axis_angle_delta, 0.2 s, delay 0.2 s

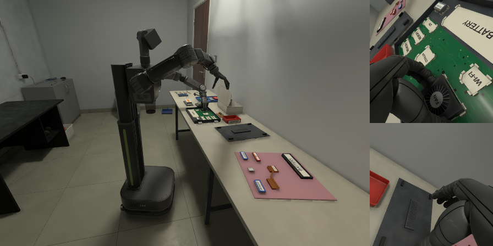R 568 24 318, 0 0 -100, 100 0 0, 81, tips 13 -10 103, 18 89 104, 3 90 105, -11 90 102, -24 88 86. L 483 387 26, 1 -1 -100, -27 96 -1, 57, tips 13 0 104, 20 -70 105, 6 -70 104, -8 -36 47, -19 -35 42. Base. Camera 374 -1174 572, -4 91 -41, 100 5 1

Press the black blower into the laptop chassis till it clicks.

right position: 0.1 0.1 0.0
left position: 0.0 0.1 -0.2; rotation: 0.58 -0.19 0.79 0.3; gripper: 6.8; thumb: -0.1 0.4 0.0; index: -0.1 -0.9 0.0; middle: 0.0 -0.8 0.0; ring: 0.0 0.1 0.2; little: 0.0 0.1 0.1
base: 0.0 0.0 0.0
